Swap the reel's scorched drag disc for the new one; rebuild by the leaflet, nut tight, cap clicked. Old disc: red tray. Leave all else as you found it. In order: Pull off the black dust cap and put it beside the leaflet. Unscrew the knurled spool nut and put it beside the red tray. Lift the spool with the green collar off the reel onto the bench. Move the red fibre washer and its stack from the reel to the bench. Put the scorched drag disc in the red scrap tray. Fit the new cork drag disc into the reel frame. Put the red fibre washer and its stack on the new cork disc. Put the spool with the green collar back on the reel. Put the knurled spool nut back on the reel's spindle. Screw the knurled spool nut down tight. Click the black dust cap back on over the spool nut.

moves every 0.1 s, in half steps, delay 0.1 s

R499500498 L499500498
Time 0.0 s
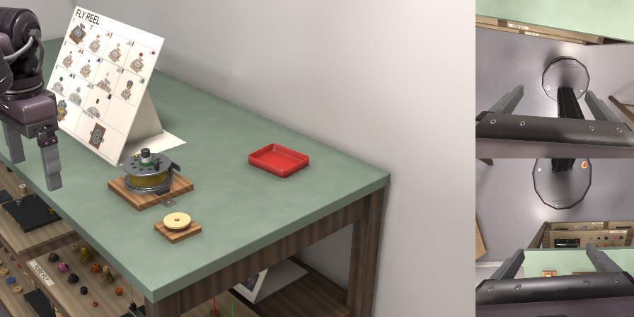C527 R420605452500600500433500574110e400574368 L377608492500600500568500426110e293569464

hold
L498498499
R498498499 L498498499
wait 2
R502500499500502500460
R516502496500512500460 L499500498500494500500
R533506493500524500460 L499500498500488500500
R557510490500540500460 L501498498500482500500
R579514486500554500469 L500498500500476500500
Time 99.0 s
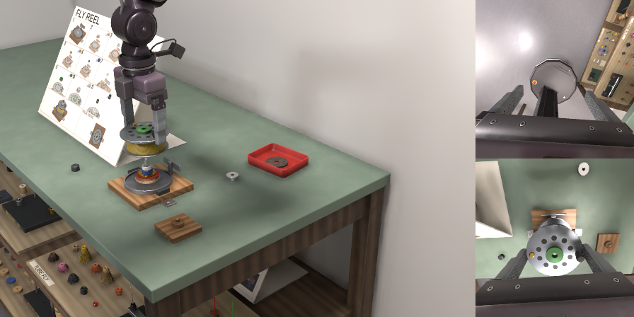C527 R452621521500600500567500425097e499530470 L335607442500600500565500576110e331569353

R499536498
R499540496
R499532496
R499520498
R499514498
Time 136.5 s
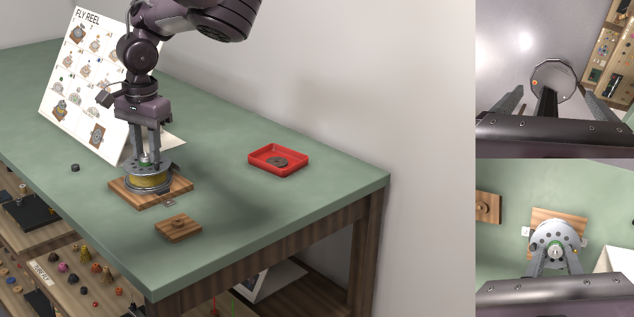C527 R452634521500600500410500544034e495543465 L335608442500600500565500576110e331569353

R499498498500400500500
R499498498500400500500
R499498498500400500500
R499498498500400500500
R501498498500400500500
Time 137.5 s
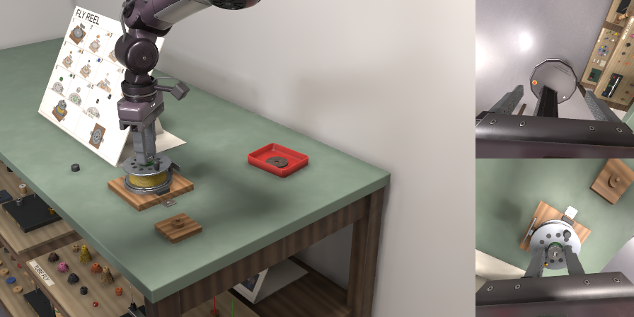C527 R451634521500600500482500402034e497534471 L335608442500600500565500576110e331569353

R499498498500400500500
R499498498500400500500
R499496498500398500500
R499498498500398500500
R499498498500400500500
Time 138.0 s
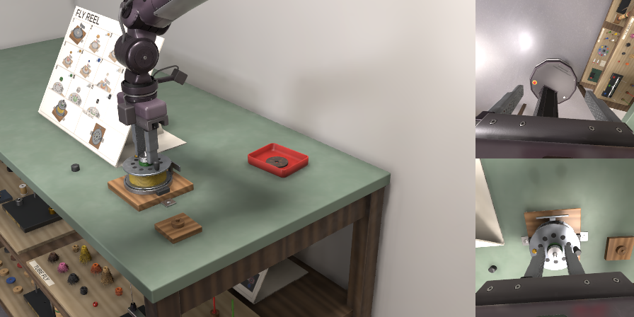C527 R451634521500600500578500437034e497531474 L335608442500600500565500576110e331569353

R501498498500400500500
R501498496500400500500
R499498498500400500500
R499498498500402500500
R499498498500420500500
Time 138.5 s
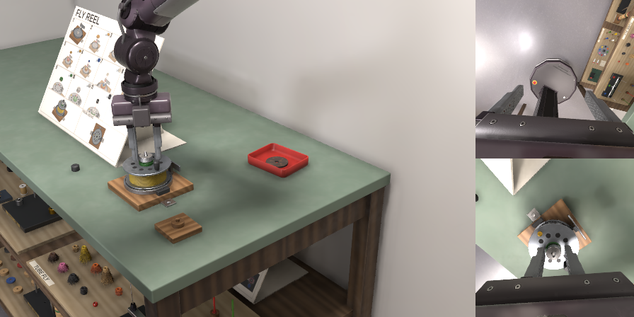C527 R451634521500600500596500528034e497528475 L335608442500600500565500576110e331569353

R499498498500444500500
R499498498500470500500
hold
hold
R501498498500500500475
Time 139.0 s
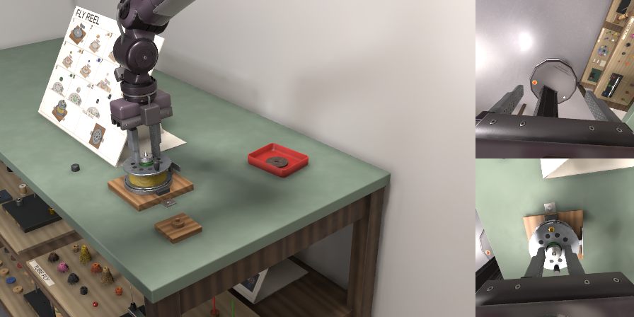C527 R451634521500600500580500560034e497528476 L335608442500600500565500576110e331569353

hold
hold
hold
hold
hold
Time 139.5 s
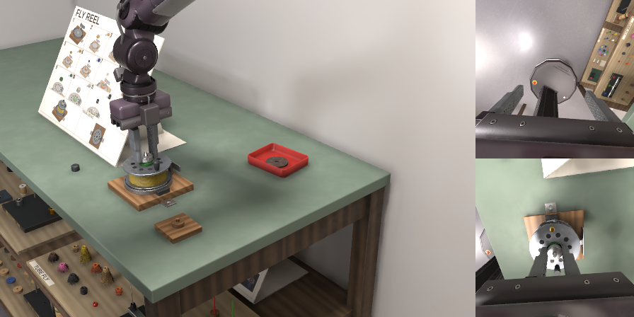C527 R451634521500600499580500561025e497528476 L335608442500600500565500576110e331569353

hold
hold
R502498499502542501500
R502498499502586499500
R502498499501602498500
R502498499500606500500
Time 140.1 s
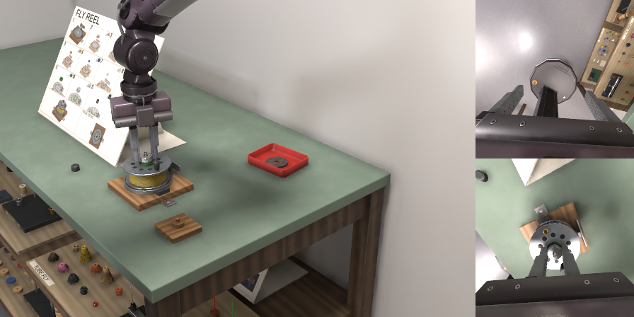C527 R451634521500600500597500523025e497528475 L335608442500600500565500576110e331569353

R501498498501608498500
R501498498501608498500
R501498498502608499500
R501496498501608498500
R501496498500608500500
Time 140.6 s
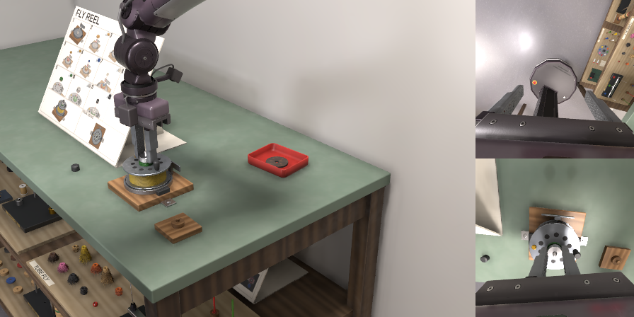C527 R451634521500600500569500428025e497531473 L335608442500600500565500576110e331569353

R501496498500608500500
R500496500501608498500
R500496500501608498500
R500496500502608501500
R500496500502606501500
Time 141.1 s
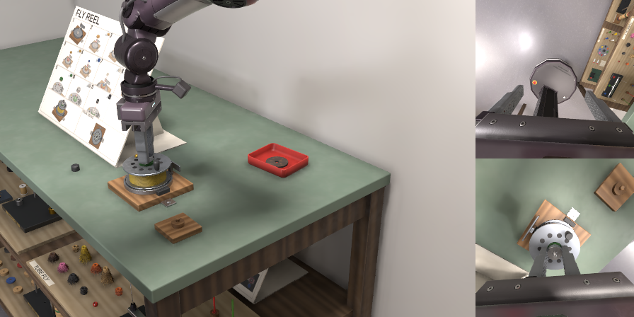C527 R451634521500600499472499404025e497534471 L335608442500600500565500576110e331569353

R500496500501606498500e494524486
R500496500501608498500
R500496500502610499500
R500496500502610499500
R502498501502610501500
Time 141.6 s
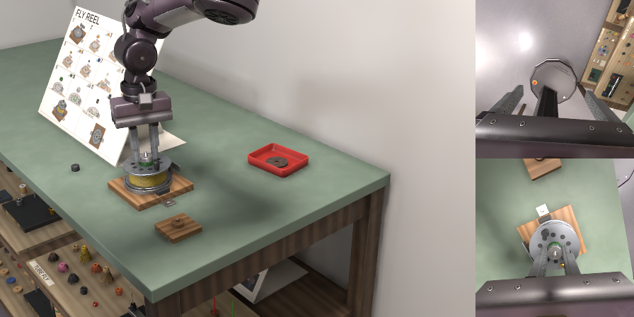C527 R451634521500600500401500485024e495540467 L335608442500600500565500576110e331569353

R502498501502604501490
R501498498500586500490
R501498496500562500490
R499498496500534500500
hold
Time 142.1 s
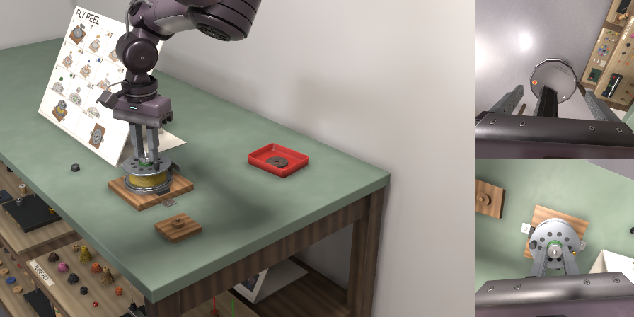C527 R451634521499600500413500550025e494544464 L335608442500600500565500576110e331569353

hold
hold
hold
R501498498501522498500
R501498498501542498500
R499498496500540500500
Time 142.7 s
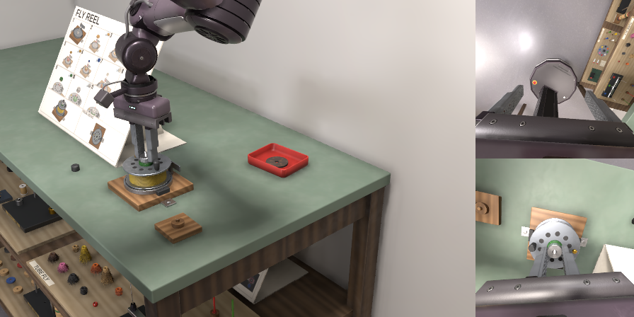C527 R451634521500600500421500562024e494545464 L335608442500600500565500576110e331569353

R499498496500532500500
R499498498500520500500
hold
hold
R501498498500526500500
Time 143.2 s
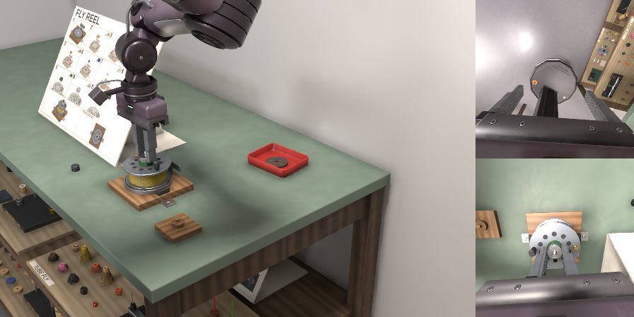C527 R451634521500600500433500575024e493547463 L335608442500600500565500576110e331569353

R501498498500546500500
R498498499502544501500e475538478
R496498499502532501500e455564463
R497498497500518500500e462548474
hold
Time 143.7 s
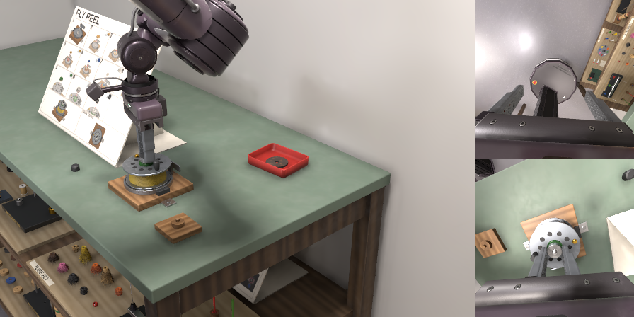C527 R452634521500600500461500592025e486556457 L335608442500600500565500576110e331569353

hold
hold
R499500498500500500511
hold
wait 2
R499498498
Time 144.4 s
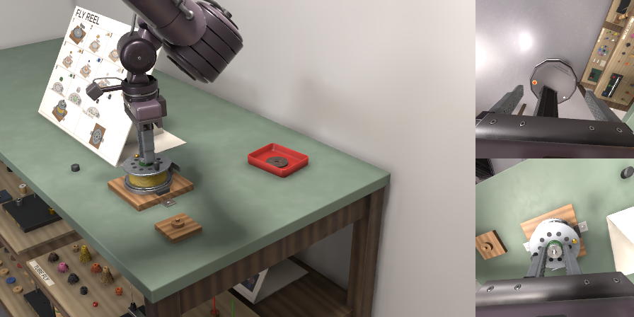C527 R451634521500600499461500592036e486557457 L335608442500600500565500576110e331569353

hold
R499498498502494501500
R499498498502460501500e529464521
R501498498500426500500e540446533
R502496499500426500500e527458527
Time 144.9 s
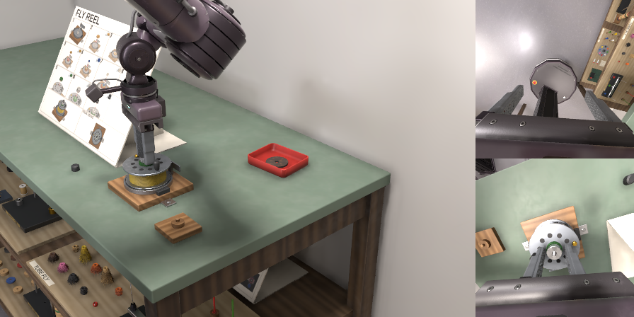C527 R451634521500600500442500582036e491550460 L335608442500600500565500576110e331569353

R499494498500442500500e520464525
R499478498500468500500e520460525
R494462500500490500500e516462524
R466462515500498500500e494476540
R439472530500498500500e468494557
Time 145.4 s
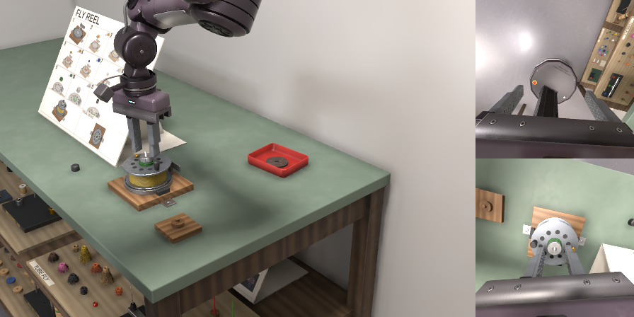C527 R450629522500600500417500555036e494541468 L335608442500600500565500576110e331569353

R423484542500498500500e451504565
R415494546e438508567
R413498545500498500500e433506563
R416500544500496500500e427512555
R418508542e420520545
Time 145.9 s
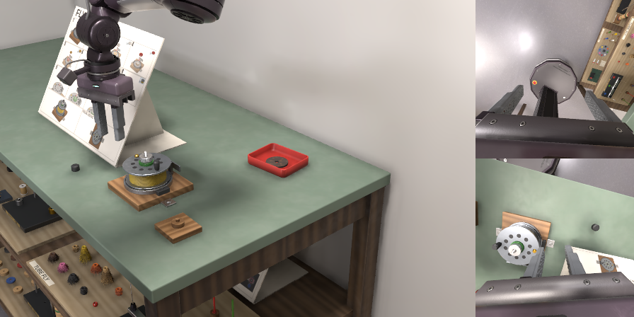C527 R430627533500600500416500554036e481542482 L335608442500600500565500576110e331569353

R421520541502496501500
R429538535502496501500
R441554528500496500500
R466554515
R488542505502498501500
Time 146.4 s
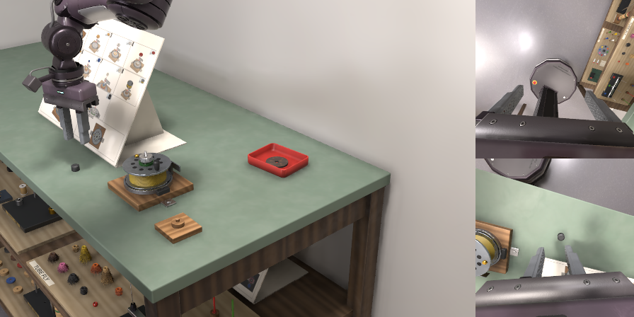C527 R410636544500600499414501551036e459547492 L335608442500600500565500576110e331569353

R498522499
R501506496
hold
hold
R495516496
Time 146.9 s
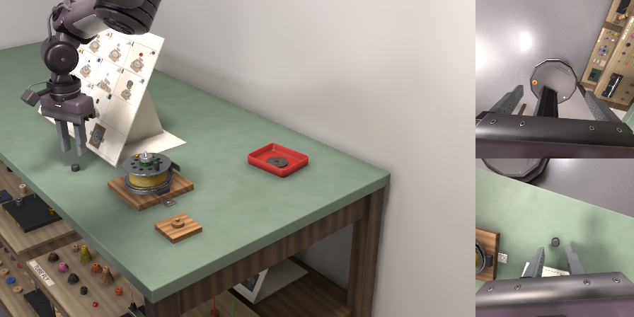C527 R409642544500600500413500550036e455549492 L335608442500600500565500576110e331569353

R493536496
R495538494
R499530498
R501520498
R501510498
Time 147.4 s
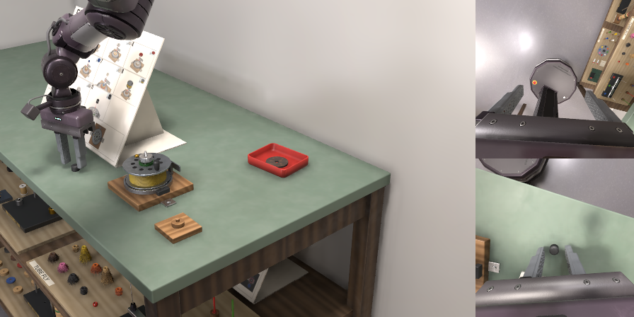C527 R408650544500600500413500550036e452551491 L335608442500600500565500576110e331569353

R499504496
hold
hold
R501496498500500500464
hold
R501498498
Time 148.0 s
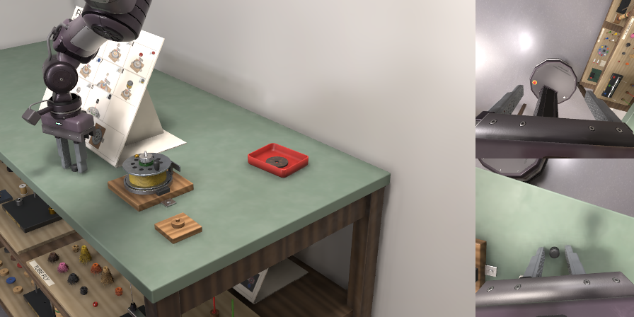C527 R408651544500600500413500550036e451551491 L335608442500600500565500576110e331569353

hold
hold
hold
hold
hold
R501484498
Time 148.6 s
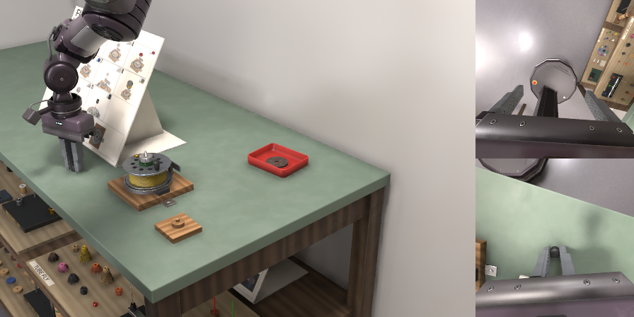C527 R408652544500600500413500550017e451551491 L335608442500600500565500576110e331569353

R501468498
R501444498
R504424495
R514414489
R529418481
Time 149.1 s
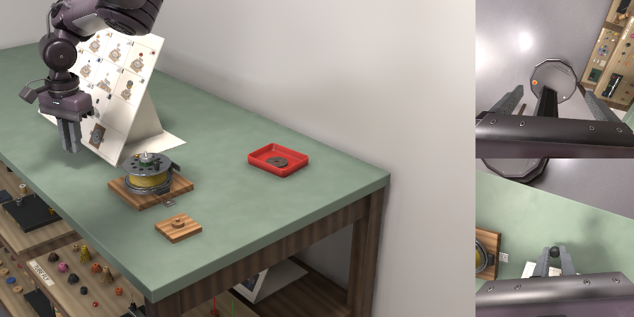C527 R408638544500600500413500550017e456549491 L335608442500600500565500576110e331569353

R553438470
R570458461e578468484
R580480455500500500500e587454482
R583494452e581458472
R582500449e574464464
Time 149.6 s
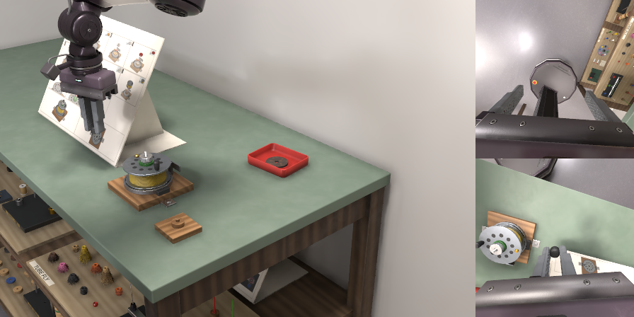C527 R426625535500600500413500550017e476541487 L335608442500600500565500576110e331569353

R581498451e570458462
R581498453
R576500456
R558506465
R538512478
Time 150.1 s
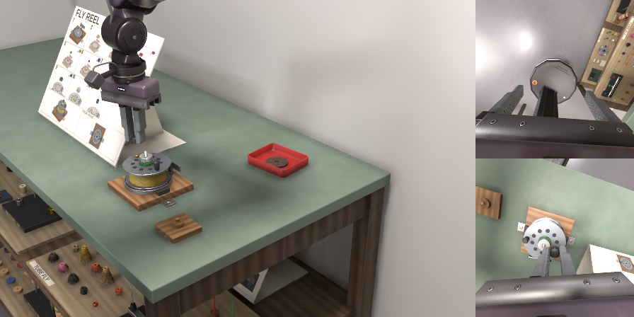C527 R449626522500600500413500550017e498526476 L335608442500600500565500576110e331569353

R518508489
hold
hold
hold
R500504494
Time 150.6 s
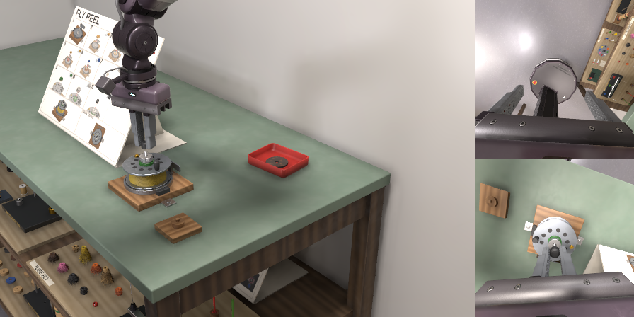C527 R451627521500600500413500550017e499525475 L335608442500600500565500576110e331569353

R500510494
R499514496
R501512498
R501510498
R501510498
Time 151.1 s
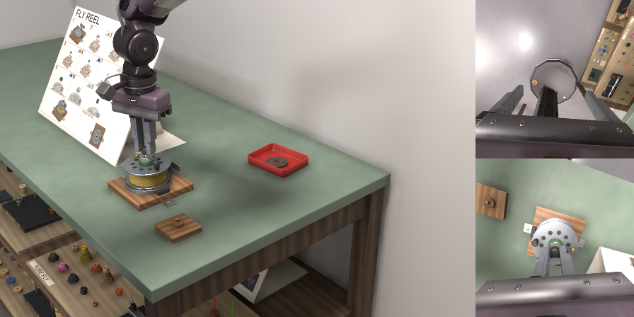C527 R451631521499600500413499550017e498526475 L335608442500600500565500576110e331569353

R501508498
R501510498
R501514498
R502516499
hold
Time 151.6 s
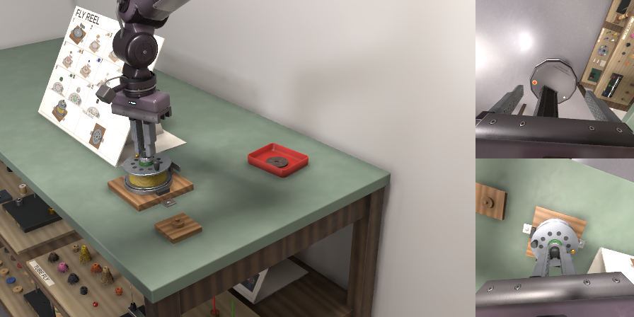C527 R451631521500600500413499550017e498527475 L334608441500600500565500576110e331569353

hold
hold
R503510497
R503504497
R503500497
R503494497
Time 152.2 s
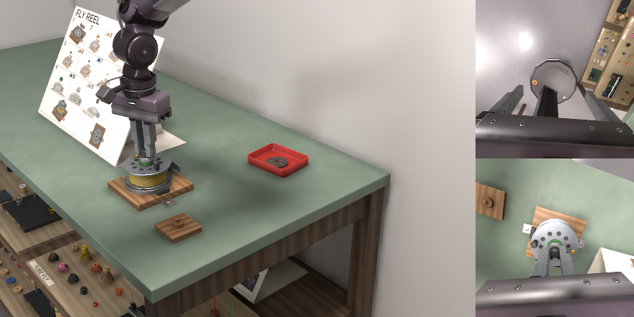C527 R451632521500600500413499550017e498527475 L334608442500600500565500576110e331569353

hold
hold
hold
R502494499501502498519
hold
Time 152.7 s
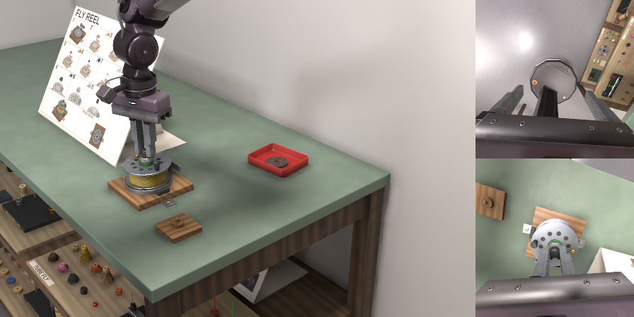C527 R451632521500600500413500550017e498527474 L335608442500600500565500576110e331569353

hold
hold
hold
hold
R497486497
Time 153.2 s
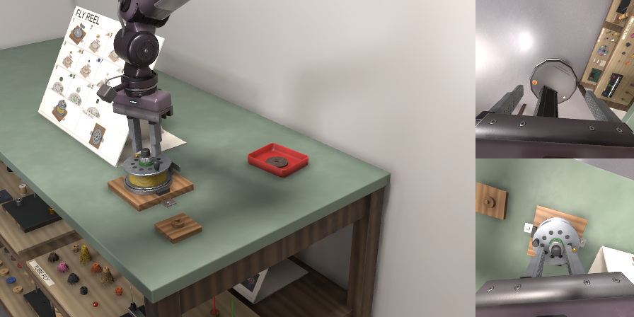C527 R452631521500600500414500550036e498527474 L335608442500600500565500576110e331569353

R497466497
R499444498
R501426496
R508422486500500500540
R521428471500500500540
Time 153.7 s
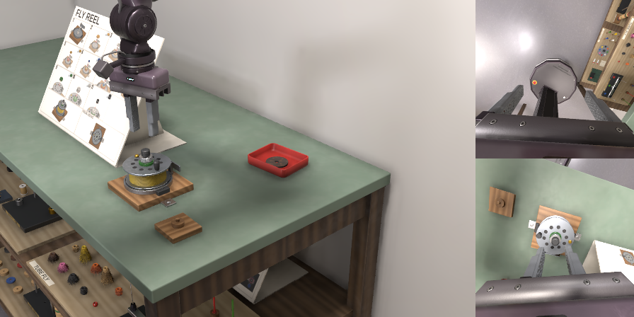C527 R452617520500600501414500550036e501520474 L335608442500600500565500576110e331569353

R528446462498500499540
R529468461498500499539
R522484469
hold
R501498496
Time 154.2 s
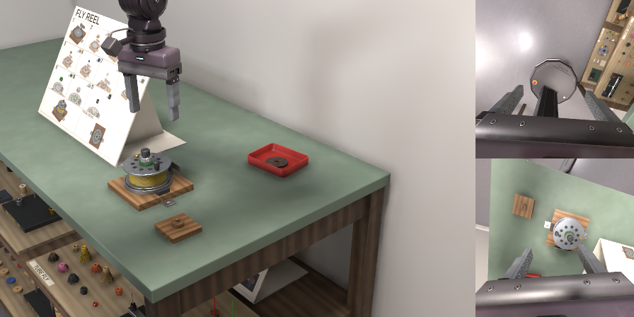C527 R459607512500600500414500550080e506501470 L335608442500600500565500576110e331569353

hold
hold
R499498496
hold
hold
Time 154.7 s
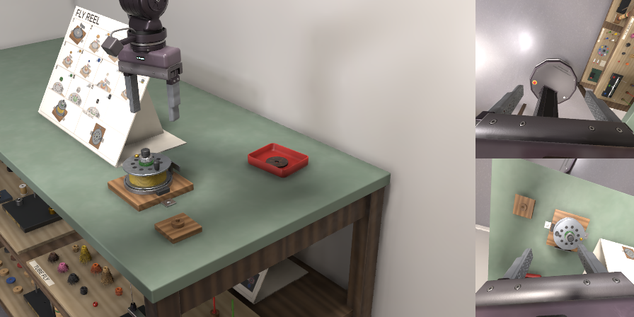C527 R459607512500600500414500550080e506501469 L335608442500600500565500576110e331569353

hold
hold
hold
hold
hold
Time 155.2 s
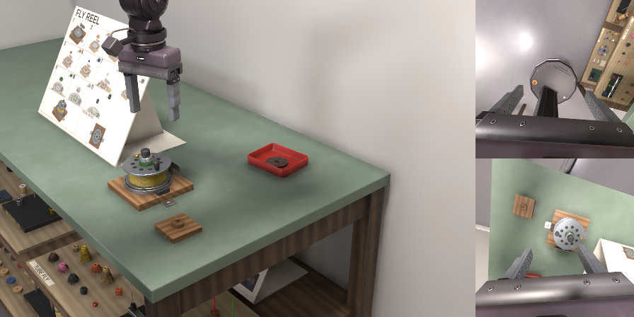C527 R459607512500600500414501550080e506501469 L335608442500600500565500576110e331569353

hold
hold
hold
hold
hold
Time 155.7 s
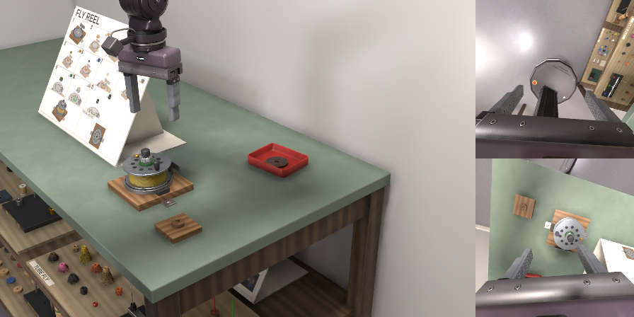C527 R459607512500600500414500550080e506501469 L335608442500600500565500576110e331569353

done
